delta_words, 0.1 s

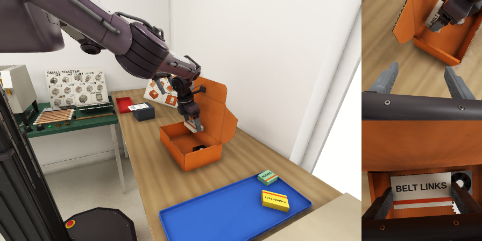R 58 360 717, 26 96 13, 46 -1 -89, 91. L -60 240 869, 43 84 -32, -60 0 -80, 75. Base. Camera 465, 0 43 90, 100 -1 0

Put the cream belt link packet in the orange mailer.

R left 5 down 53 away 9 tipaway 0 close 10 L right 0 tipaway 0 B500500500
